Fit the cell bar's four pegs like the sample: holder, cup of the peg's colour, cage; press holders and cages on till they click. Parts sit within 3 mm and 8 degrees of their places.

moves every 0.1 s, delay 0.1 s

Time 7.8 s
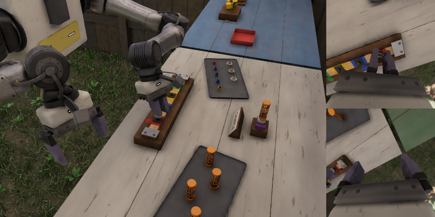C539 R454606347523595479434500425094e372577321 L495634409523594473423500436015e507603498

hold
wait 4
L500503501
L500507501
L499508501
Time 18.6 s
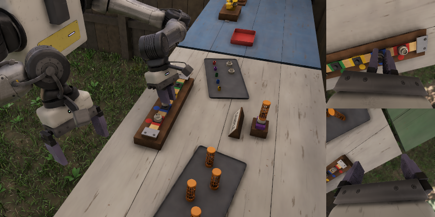C539 R454606347523595479434500425094e372577321 L501635425524594477430500429016e510606514

L500506500
L500507500
L500508500
L500511500
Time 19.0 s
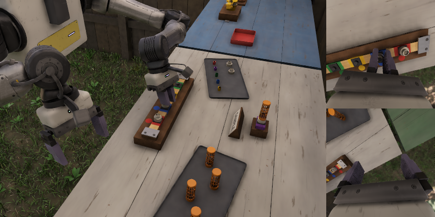C539 R454606347523595479434500425094e372577321 L501636425524594477430500429016e509607514

L500513500
L500515500
L500517500
L500516500
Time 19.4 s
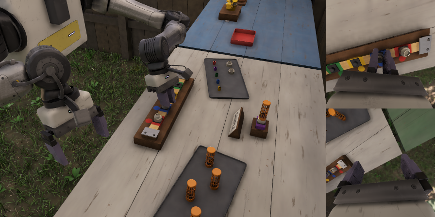C539 R454606347523595479434500425094e372577321 L501638425524594477430500429016e509608514

L500516500500500500500
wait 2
L500510500
L500504500
L500500500
L500497500
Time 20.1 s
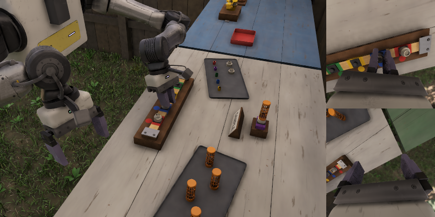C539 R454606347523595479434500425094e372577321 L501638425523594476430499429016e509608515

hold
hold
L500498500500500500510
L500500500500500500508
hold
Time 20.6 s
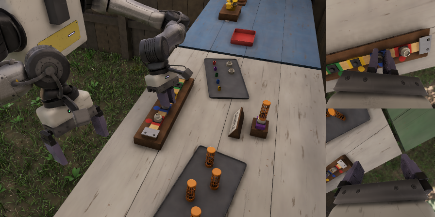C539 R454606347523595479434500425094e372577321 L501638425523594476430499429016e509608515

hold
hold
hold
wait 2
L500488500500500500513
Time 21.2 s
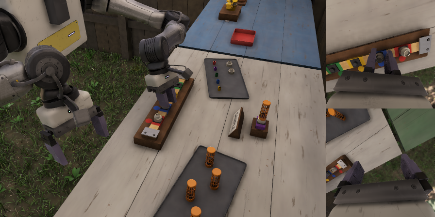C539 R454606347523595479434500425094e372577321 L501638425523594476430500429024e509608515

L502476502
L513473512500497500500
L526480525500494500500e506484525
L535488535500492500500
